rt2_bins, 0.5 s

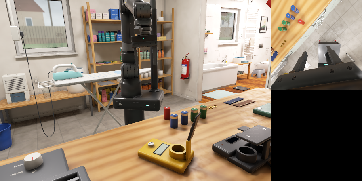R 452 206 1090, 11 7 -99, 24 -97 -4, 68. Camera 1235 380 1176, -93 -27 -25, -27 96 -4

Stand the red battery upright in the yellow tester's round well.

0 174 174 78 138 95 188 140
